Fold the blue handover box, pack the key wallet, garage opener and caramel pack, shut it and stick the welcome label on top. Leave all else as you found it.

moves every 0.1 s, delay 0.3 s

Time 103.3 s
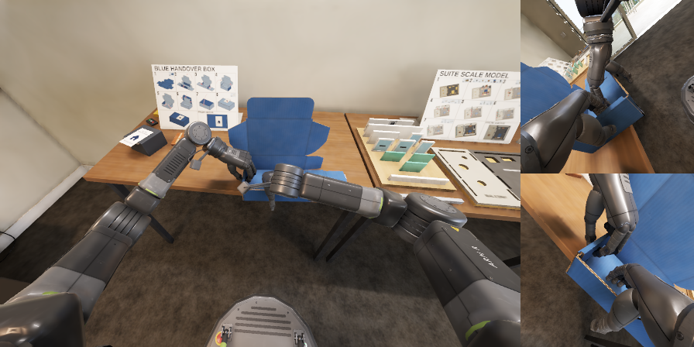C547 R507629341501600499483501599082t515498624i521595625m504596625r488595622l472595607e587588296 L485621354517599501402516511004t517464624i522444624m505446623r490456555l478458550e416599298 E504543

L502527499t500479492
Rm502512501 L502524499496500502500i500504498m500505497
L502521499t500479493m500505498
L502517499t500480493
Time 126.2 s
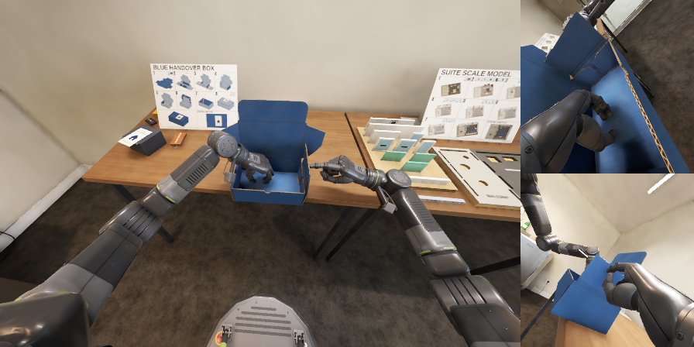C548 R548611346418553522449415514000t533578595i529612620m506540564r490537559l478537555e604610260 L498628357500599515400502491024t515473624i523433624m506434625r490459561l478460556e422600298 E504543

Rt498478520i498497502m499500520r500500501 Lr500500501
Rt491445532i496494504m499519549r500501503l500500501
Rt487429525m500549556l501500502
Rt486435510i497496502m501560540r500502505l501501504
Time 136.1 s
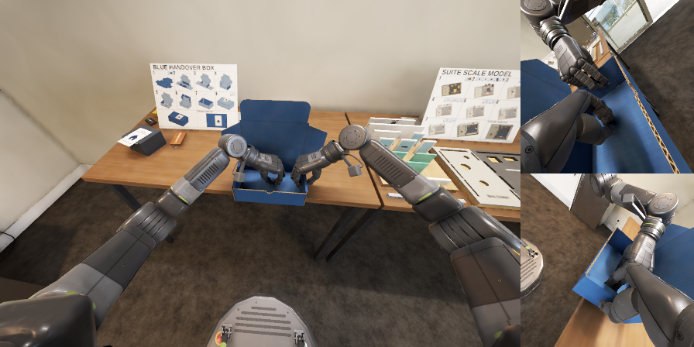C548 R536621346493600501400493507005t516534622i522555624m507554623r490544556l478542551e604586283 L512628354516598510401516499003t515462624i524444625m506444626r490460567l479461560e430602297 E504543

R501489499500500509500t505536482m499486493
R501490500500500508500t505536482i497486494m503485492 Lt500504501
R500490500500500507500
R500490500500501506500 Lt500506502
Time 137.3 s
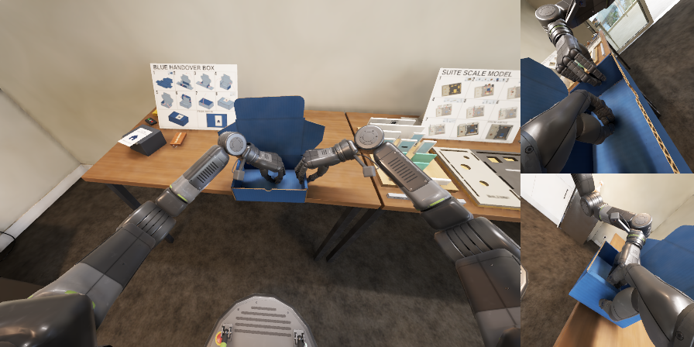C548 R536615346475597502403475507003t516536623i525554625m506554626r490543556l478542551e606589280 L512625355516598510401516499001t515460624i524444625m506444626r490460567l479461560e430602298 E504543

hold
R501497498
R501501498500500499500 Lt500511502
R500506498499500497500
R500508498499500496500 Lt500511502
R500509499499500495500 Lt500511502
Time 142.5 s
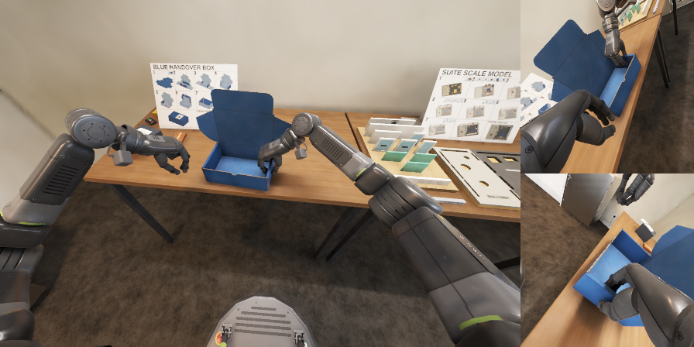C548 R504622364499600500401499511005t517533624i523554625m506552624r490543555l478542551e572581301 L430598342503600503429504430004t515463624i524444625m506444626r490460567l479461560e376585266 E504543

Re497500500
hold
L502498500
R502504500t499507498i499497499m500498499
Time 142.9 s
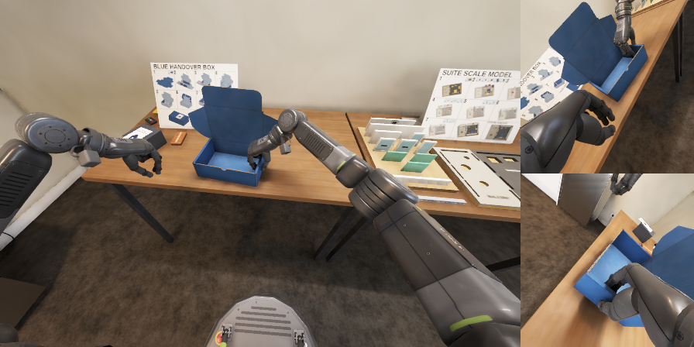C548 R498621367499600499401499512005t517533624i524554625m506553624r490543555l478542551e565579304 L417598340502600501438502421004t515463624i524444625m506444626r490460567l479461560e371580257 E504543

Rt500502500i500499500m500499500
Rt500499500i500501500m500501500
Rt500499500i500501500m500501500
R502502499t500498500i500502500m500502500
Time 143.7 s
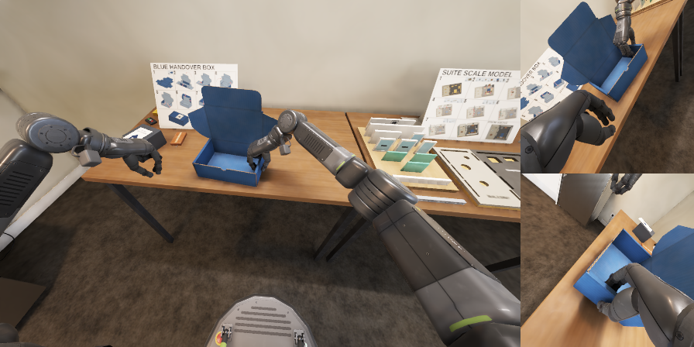C548 R497622367499600500401499512010t517531624i524557625m506555624r490543554l478542551e564579303 L417598340502600501438502421004t515463624i524444625m506444626r490460567l479461560e371580257 E504543

Rt499498500r500498510l501499504
Rr499499509
Rr499500508l500500502
Rm501500500r499500509
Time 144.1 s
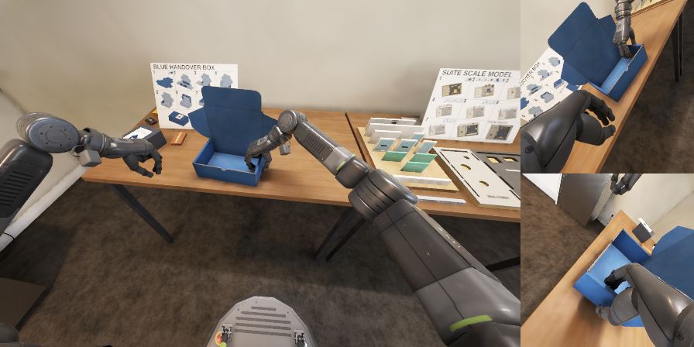C548 R497621367499600501401499512030t516524624i524569625m506569625r490540560l478540556e564579304 L417598340502600501438502422004t515463624i524444625m506444626r490460567l479461560e371580258 E504543

R502503499r500500510
R502498499r500501511l501500502
R502484499r500502510
R504469498499501501500r500503508
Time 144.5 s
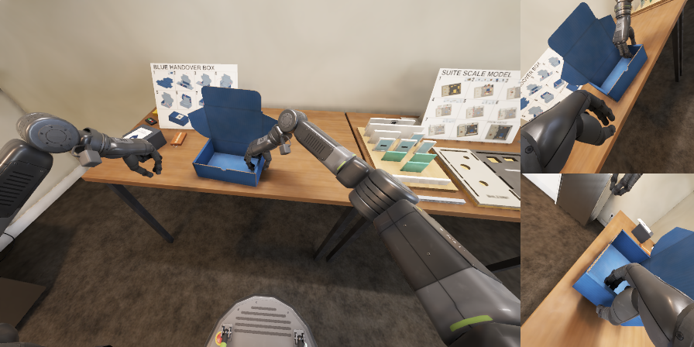C548 R497621368499600501401499512030t515524624i524569625m506569625r490539564l478540558e565579304 L417598340502600501438502422004t515463624i524444625m506444626r490460567l479461560e371580258 E504543

R512461495501504502500r500501503l500499501e521487500
R524464490502509503500r500498497e538493495
R539476485503515504500r500499493
R550487481503520506500
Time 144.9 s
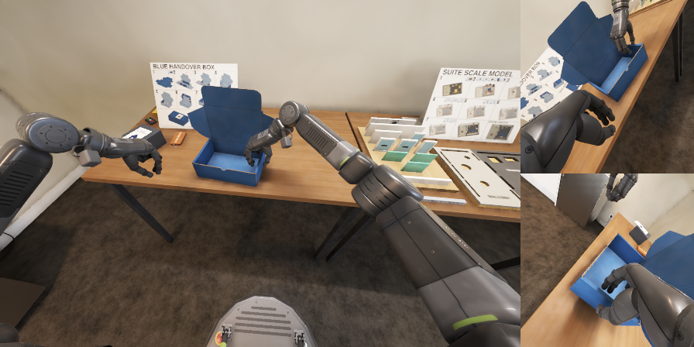C548 R499611366498600501401498514030t515524624i524569625m507569625r490541574l479540559e569576303 L417598340502600501438502422004t515463624i524444625m506444626r490460567l479461560e371580257 E504543

R555492478504522507500r500501496
R555492477504522507500
R556492477504523506500r500500499
R555492478504523506500
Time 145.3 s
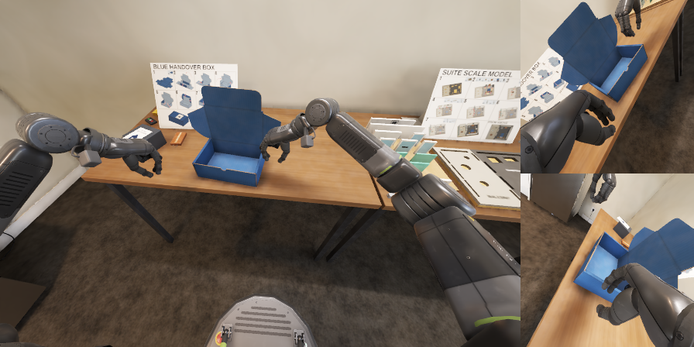C548 R516605360492599507408490538030t515524624i524569625m507569625r490540567l479539560e592580294 L417598340502600501438502422004t515463624i524444625m506444626r490460567l479461560e370580257 E504543

R555493478504523506500
R555493478504523506500
R555493478504522506500e541490447
R554493478505522506500
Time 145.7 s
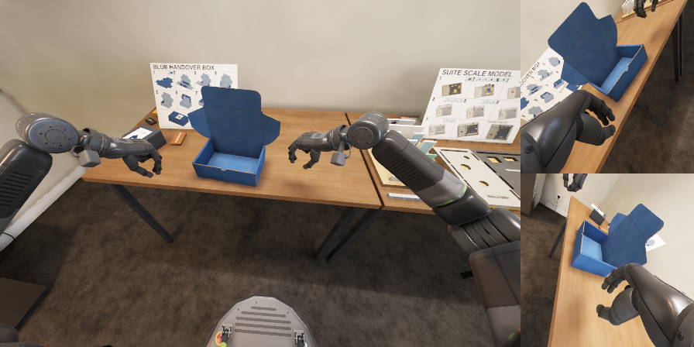C548 R538602352487598517426480564030t515524624i524569625m507569625r490540566l479539560e614582276 L417598340502600501438502422004t515463624i524444625m506444626r490460567l479461560e370580257 E504543

R555492478505523506500
R550493480504521506500
R531495488502513503500
R512498495
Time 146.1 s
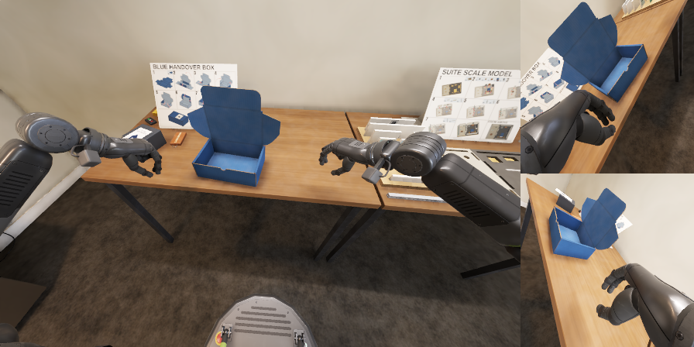C548 R559599344486595528451469582030t515524624i524569625m507569625r490540566l479539560e629577254 L417598340502600501438502422004t515463624i524444625m506444626r490460567l479461560e370580257 E504543

R501500500
hold
hold
hold
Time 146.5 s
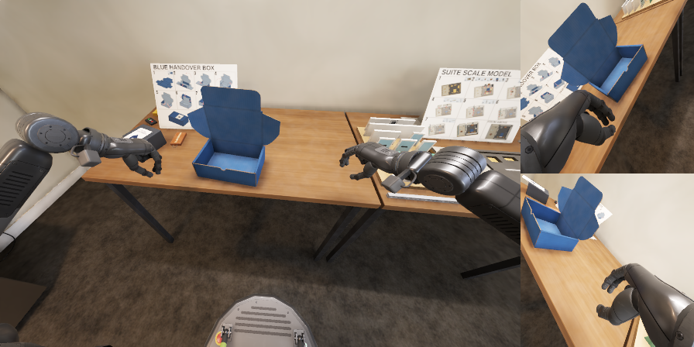C548 R567598341487594531462466586030t515524624i524569625m507569625r490540566l479539560e633573246 L417598340502600501438502422004t515463624i524444625m506444626r490460567l479461560e370580258 E504543

hold
R501498498
hold
hold
hold
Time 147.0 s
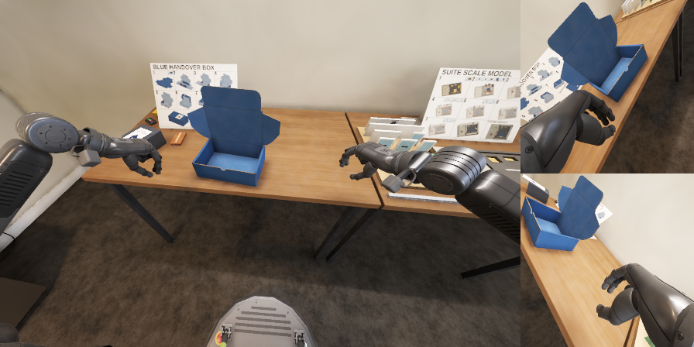C548 R567598341487594531461467586030t515524624i524569625m507569625r490540566l479539560e633573246 L417598340502600501438502422004t515463624i524444625m506444626r490460567l479461560e370580257 E504543

hold
Lt499505501i501493502m501497500
Lt499520503i501477504m501484503r500502511l500501504
Lt499536502i499464502m500468503r498492537l500499525
Lt500542498i498462498m498458500r497461554l497477545
Lt501531496i496472495m497469498r495435542l493441539
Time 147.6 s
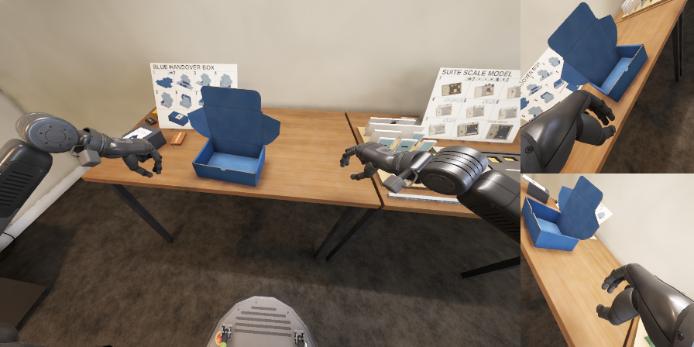C548 R567597341487594531461467586030t515524624i524569625m507569625r490540566l479539560e633573246 L417598340502600501438502422017t515469625i525435628m507440626r490461569l479462561e370580257 E504543

Lm498481497r497441518l492437518
Lm499491498r501473502l496460499
Lr502489498l499484494
hold
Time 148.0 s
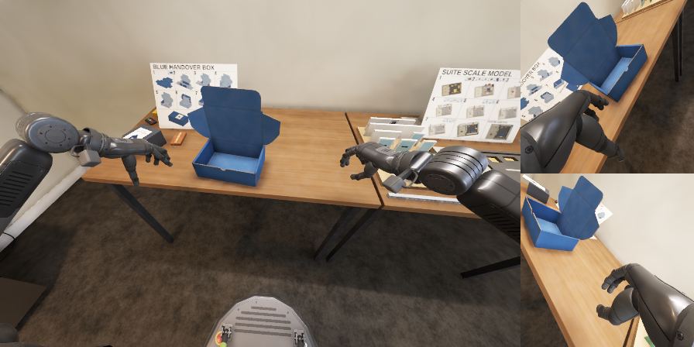C548 R567597341487594531461467586030t515524624i524569625m507569625r490540566l479539560e633573246 L417598340502600501438502422096t515510624i521397625m504398627r486404624l473412608e370580257 E504543

Ll500497498 B500503498
B499508493
B499515488
B498521484
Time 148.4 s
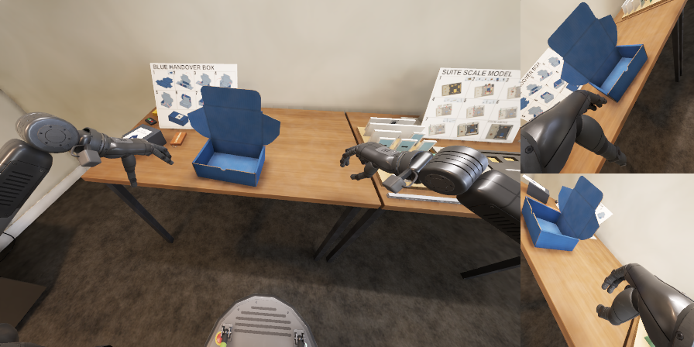C548 R567598341487594531461467586030t515524624i524569625m507569625r490540566l479539560e632573246 L417597340502600501438502422096t515512623i521395624m504394625r488394622l472398604e370580257 E504543

B498527479
B498532475
B498538470
B498543466
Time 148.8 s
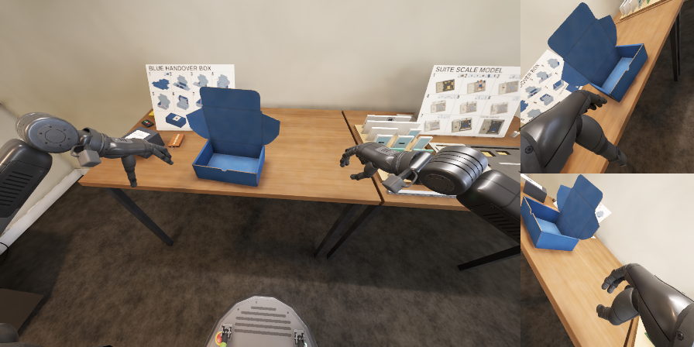C548 R567597341487594531461467586030t515524624i524569625m507569625r490540566l479539560e632573246 L417598340502600501438502422096t515512623i521395624m504394625r488394622l472399604e370580257 E504543

B497548462
B497551459
B497555456
B498560453
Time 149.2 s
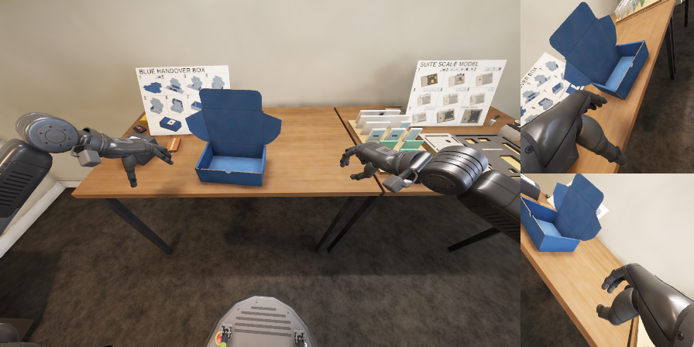C548 R567598341487594531461467586030t515524624i524569625m507569625r490540566l479539560e632573246 L417597340502600501438502422096t515512623i521395624m504394625r488394622l472399604e370580257 E504543

B498562451
B497565449
B497566448
B497568446
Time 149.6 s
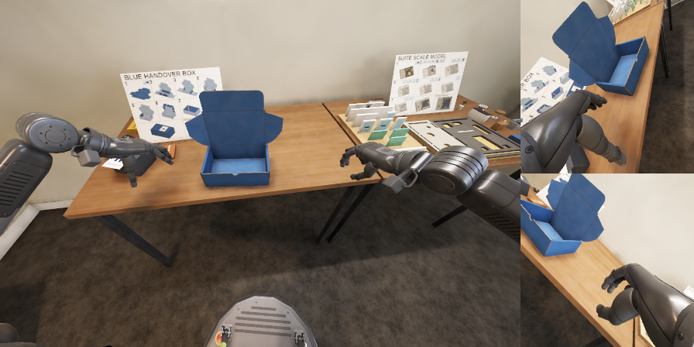C548 R567597341487594531461466586030t515524624i524569625m507569625r490540566l479539560e632573246 L417597340502600501438502422096t515512623i521395624m504394625r488394622l472399604e370580258 E504543

B498569445
B498571444
B497569445
B497570445
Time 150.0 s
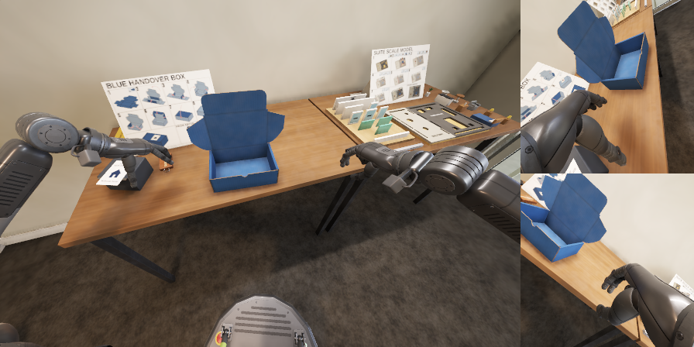C548 R567597341487594531461466586030t515524624i524569625m507569625r490540566l479539560e636573249 L417597340502600501438502422096t515512623i521395624m504394625r488394622l472399604e373580255 E504543

B497569446
B497566448
B498564449
B498561451
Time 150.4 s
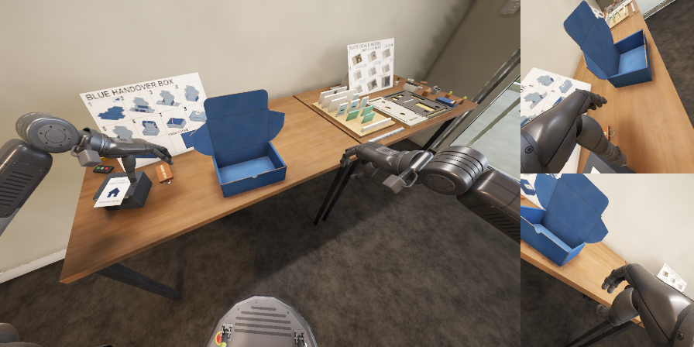C548 R568597341487594531461467586030t515524624i524569625m507569625r490540566l479539560e636573249 L417598340502600501438502422096t515512623i521395624m504394625r488394622l472399604e374580255 E504543

B497557455
R501500500 B497553458
B498550460
B498547463
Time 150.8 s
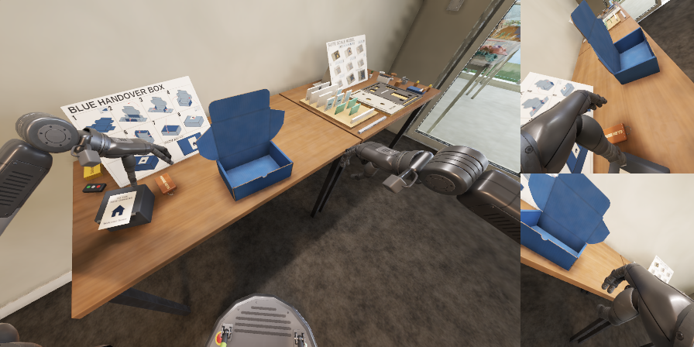C548 R568597341487594531461467586030t515524624i524569625m507569625r490540566l479539560e633573246 L417598340502600501438502422096t515512623i521395624m504394625r488394622l472399604e371580257 E504543

B498541468
B498536471
B498530476
B498525480
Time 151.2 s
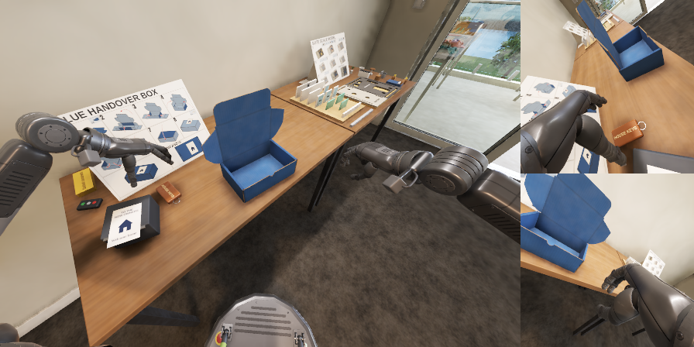C548 R568597341487594531461467586030t515524624i524569625m507569625r490540566l479539560e633573246 L417598340502600501438502422096t515512623i521395624m504394625r488394622l472399604e371580258 E504543

B498519485
B499513490
B499507495
hold
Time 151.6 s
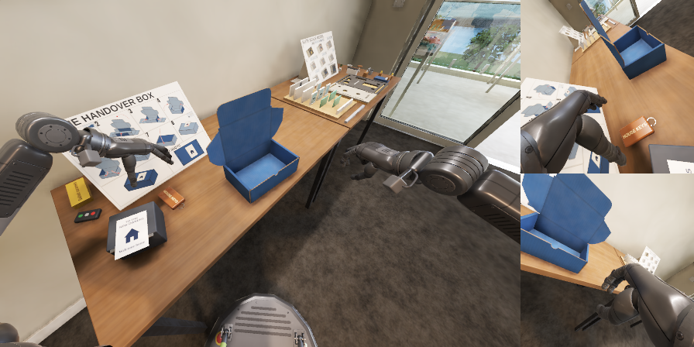C548 R568597341487594531461467586030t515524624i524569625m507569625r490540566l479539560e633573246 L417598340502600501438502422096t515512623i521395624m504394625r488394622l472399604e371580258 E504543

hold
hold
hold
hold
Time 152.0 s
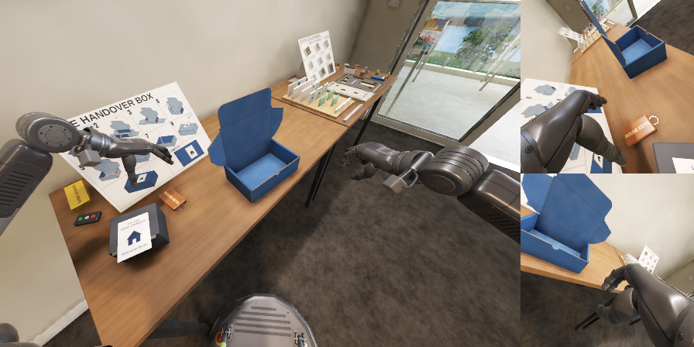C548 R568597341487594531461467586030t515524624i524569625m507569625r490540566l479539560e633573246 L417598340502600501438502422096t515512623i521395624m504394625r488394622l472399604e370580258 E504543

E509500
E533499
E565498
E596497
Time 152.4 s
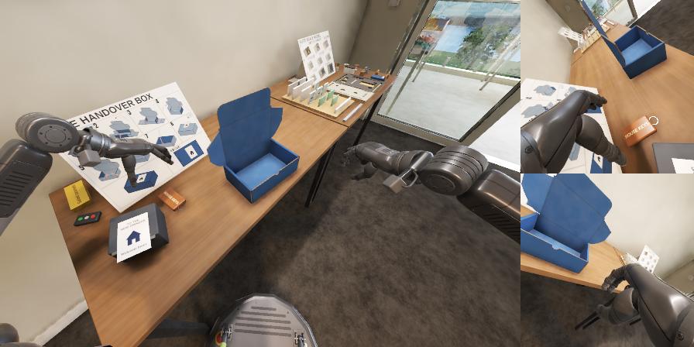C548 R568597340487594531462467586030t515524624i524569625m507569625r490540566l479539560e633573245 L418598341502600501437502422096t515512623i521395624m504394625r488394622l472399604e371580258 E504543

E611496
E607497
E584498
hold
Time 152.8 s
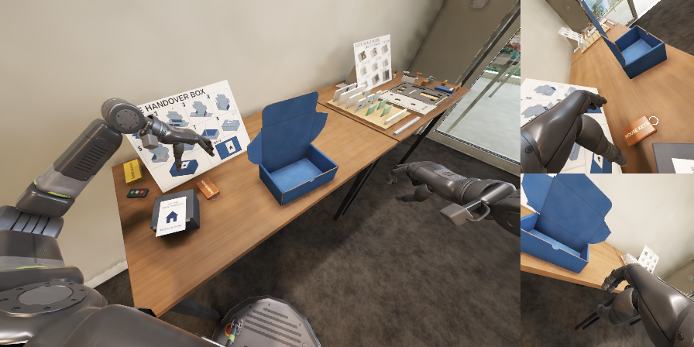C547 R602598311498594533493467594030t515524624i524569625m507569625r490540566l479539560e630573199 L460598362502600501415502448096t515512623i521395624m504394625r488394622l472399604e388580300 E524542

hold
hold
hold
hold
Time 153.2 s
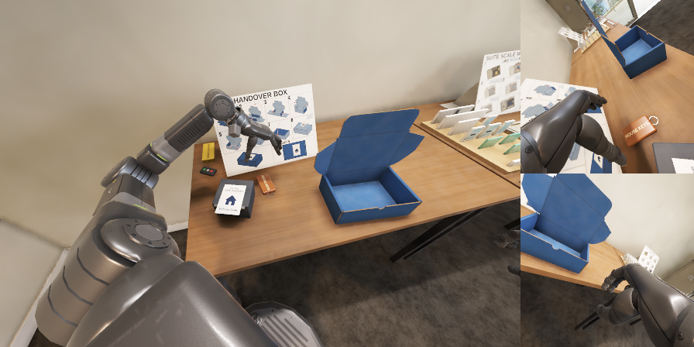C546 R620598279508594532520467592030t515524624i524569625m507569625r490540566l479539560e616574163 L499598367502600500404502474096t515512623i521395624m504394625r488394622l472399604e412581329 E540542

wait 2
L502527491500497501500t500497501i500504501m500504500r500504500l500503502
L504550485500495502500t500496501i500505501m500505500r500505500
L503543486t500496501i500505501
L501516494t500495501i500500499m500505500r500504500
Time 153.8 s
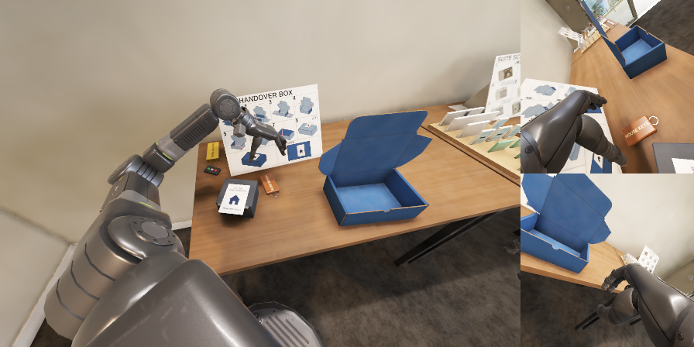C546 R621598278508594532521467592030t515524624i524569625m507569625r490540566l479539560e615574162 L500605366501600500404501472096t515511623i521398626m504396625r488396622l472400605e412581329 E541542

Lt500495501m500505500r500504500
Lt500496500
Ll500499499
hold
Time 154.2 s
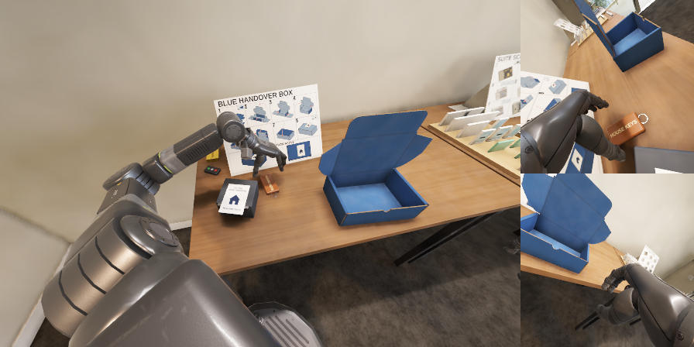C546 R621598278508594532521467592030t515524624i524569625m507569625r490540566l479539560e616574162 L501613363500600500405500470088t515506625i520405627m504401625r488401622l472402606e410584326 E541542

Lt500498500i501493498m500501500l500497499
L501499500t500491501i500497499m500503500l500501501
L502499500t500501500i501496498m499500500
Lm500499500l500501501
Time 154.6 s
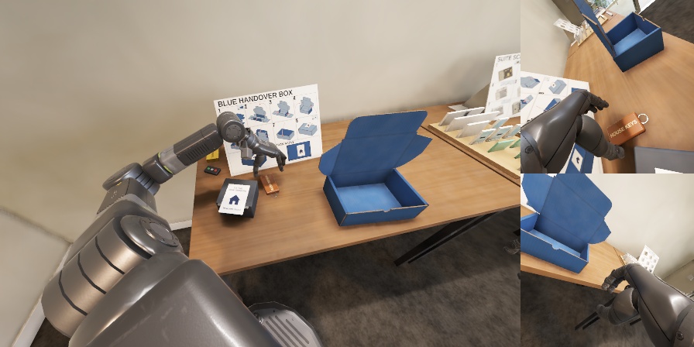C546 R621598278508594532521467592030t515524624i524569625m507569625r490540566l479539560e615574162 L501613363500600500404500470084t515502625i521404627m504403625r488402622l472400604e410584326 E541542

Ll500501500
Li500496498
Li500496498
L499506500500499500500t500495500i500496498m500505500r500504500l499502501
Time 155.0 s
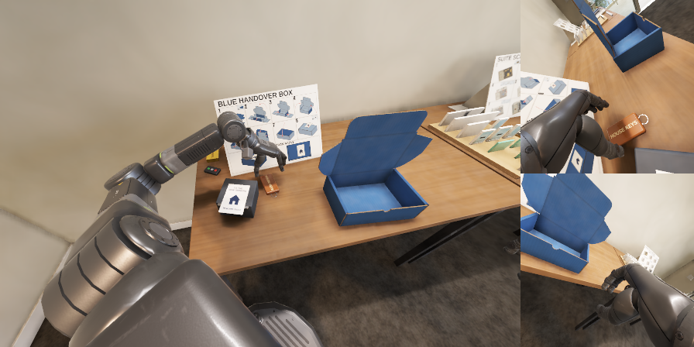C546 R621598278508594532521467592030t515524624i524569625m507569625r490540566l479539560e615574162 L502613363500600500404500470084t515503625i521405627m504403625r488402622l473404606e410585326 E541542

L499519502500498501500i500491498l499506502
L499527502500498501500m500505500r500504500
L499527501t500496500m500505500r500504500l500506501
L499524500500499500500t500496500m500505500r500504500l500501499
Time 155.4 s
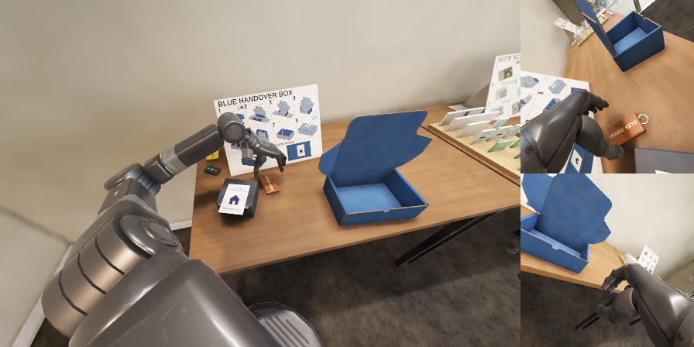C545 R621598278508594532521467592030t515524624i524569625m507569625r490540566l479539560e615574162 L501616364500600500405500469079t515500625i521404627m504407625r488405622l472408608e410585325 E541542

L500523500t500496500m500505500r500504500l500499499
L500517499t500496500m500505500r500504500l499497498
L500508500t500496500m500505500r500504500l499497498
Lt500496500m500505500r500504500l499497498
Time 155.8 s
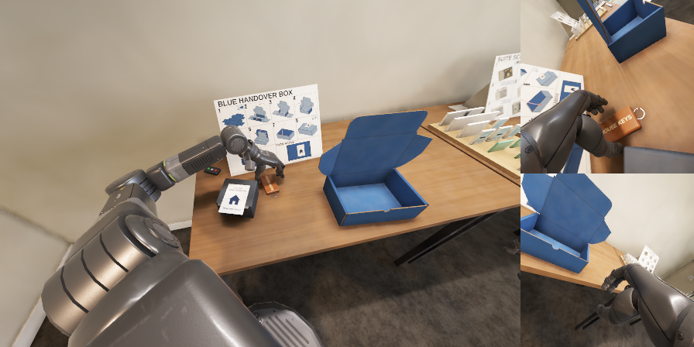C546 R621598278508594532521467592030t515524624i524569625m507569625r490540566l479539560e615574162 L501627364500600500405499468074t515495625i521398626m504413625r488410622l474417611e410589323 E541542

Lt500496500m500505500r500505500l499493498
Lt500496500m500505500r500505500l499492498
Lt500496500m500505500r500505500
Lt500496500m500505500r500505500
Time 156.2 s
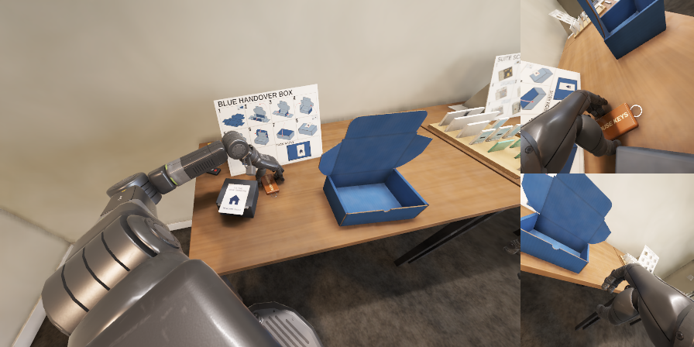C546 R621598278508594532521467592030t515524624i524569625m507569625r490540566l479539560e615574162 L501629364499600500405499468067t515490625i521398625m504419625r488416622l473416611e410590323 E541542

Lm500505500r500505500
Li500501500m500501500r500495500
Lt500489499i500504501m500503499
Lt501481497i500508502m500504498l500501500
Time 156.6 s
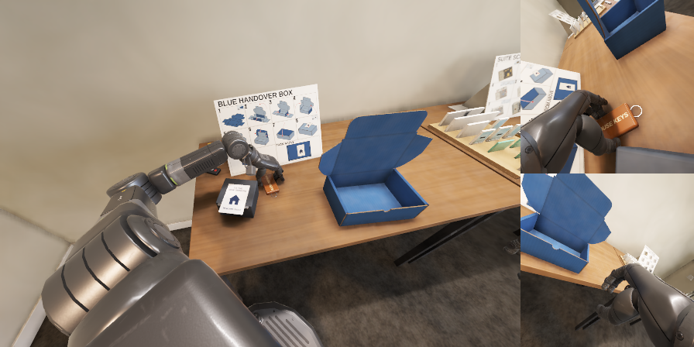C546 R621598278508594532521467592030t515524624i524569625m507569625r490540566l479539560e615574162 L501629364499600500405499468063t515488625i521398625m504423626r488421622l472410609e410590323 E541542

Lt501481497i500505501m500506498
Li500505501m500511498r500501500
Lt499488498m500514497r500502500l500502500
Lm501515497
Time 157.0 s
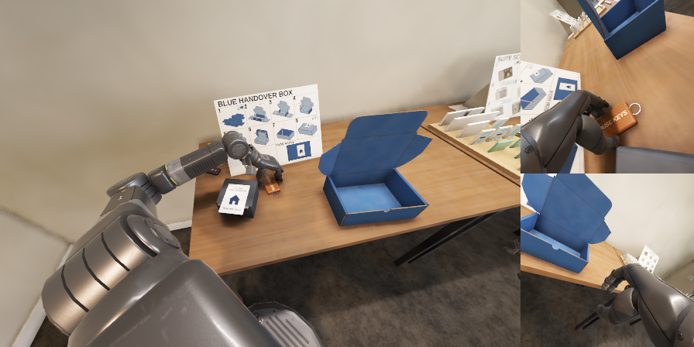C546 R621598278508594532521467592030t515524624i524569625m507569625r490540566l479539560e615574162 L501629364500600500405499468053t517481624i521408628m504419626r488415622l472411609e410590323 E541542

Lt498488498
Ll500501500
hold
hold
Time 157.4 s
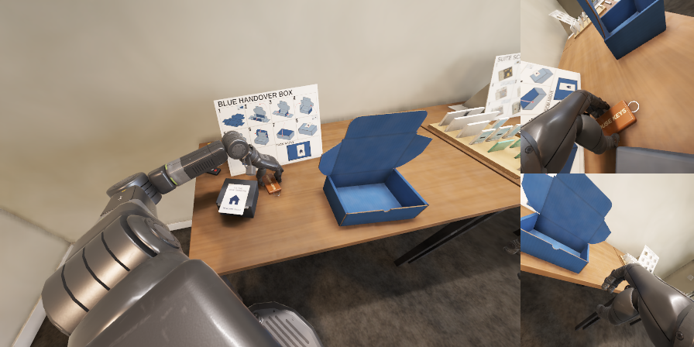C546 R621598278508594532521467592030t515524624i524569625m507569625r490540566l479539560e615574162 L501629364500600500405500468051t517481624i521411628m504420626r488416622l472413609e410590323 E541542

L500481499r500501500l500501500
L500463499
L500450500
L502452496
L511456485500501500500t498487498i500500499l500501500
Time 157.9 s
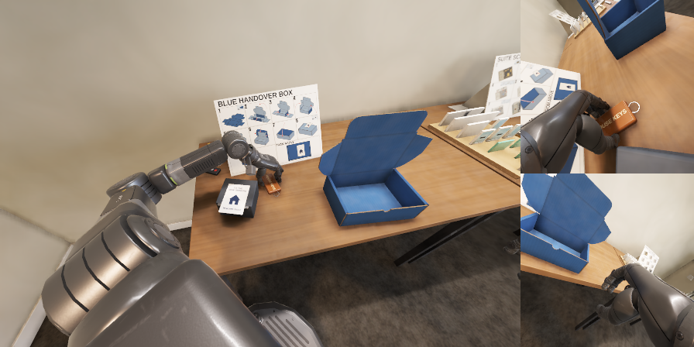C546 R621598278508594532521467592030t515524624i524569625m507569625r490540566l479539560e615574162 L501624364500600500405500468051t517481624i521411628m504420626r488417622l473414609e410587324 E541542

L522464470500502500500
L532475457500503500500
L536483451500504500500
L539487446500504500500
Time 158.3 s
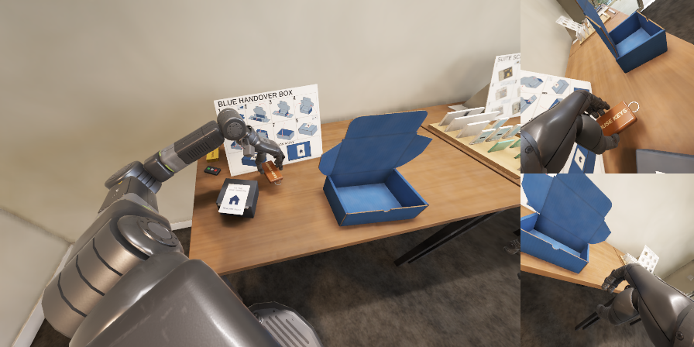C546 R621598278508594532521467592030t515524624i524569625m507569625r490540566l479539560e616574162 L505605358500600500405500469049t516481624i520414629m504420626r488417622l473416609e414584329 E541542

L539488446500504500500
L540488447500504500500
L542489450500504499500
L548491460499504499500
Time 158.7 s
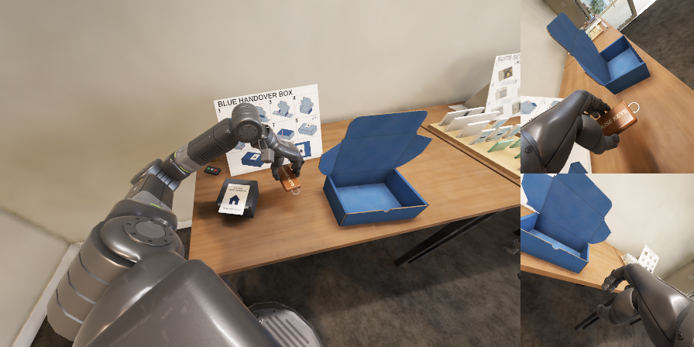C546 R621598278508594532521467592030t515524624i524569625m507569625r490540566l479539560e615574162 L518600341499600500404499473049t515482624i520415629m504420626r488417622l473416609e430590335 E541542

L556494472499504500500
L561498490500504500500
L564502505500504499500
L562505516500504499500
